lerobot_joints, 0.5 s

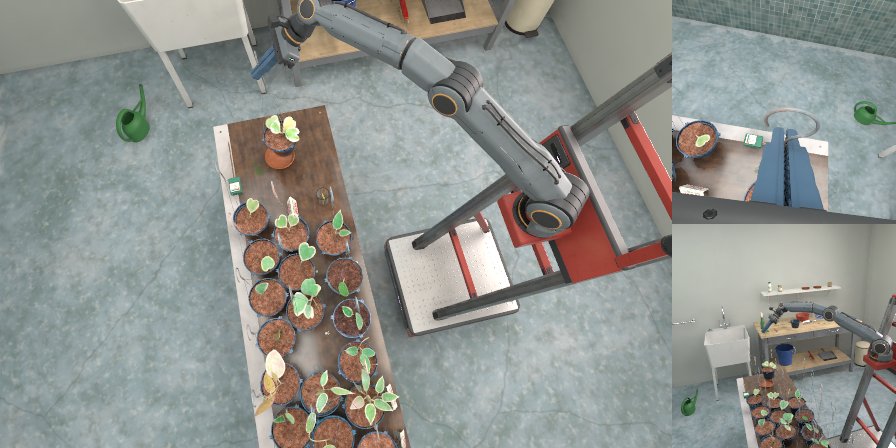R joints 48 58 36 39 58 -62, 738 -591 556, 72 1 -70, 3 -100 1, 2. Torso joints 768. Camera 670 248 1543, -6 -30 -95, -98 22 -1
{"j1.pos": 47.8, "j2.pos": 57.9, "j3.pos": 36.3, "j4.pos": 39.0, "j5.pos": 58.4, "j6.pos": -62.5, "grip.pos": 2, "t1.pos": 768.4}

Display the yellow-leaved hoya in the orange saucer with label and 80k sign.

{"j1.pos": 47.7, "j2.pos": 61.3, "j3.pos": 34.7, "j4.pos": 38.9, "j5.pos": 57.7, "j6.pos": -62.8, "grip.pos": 2, "t1.pos": 768.5}
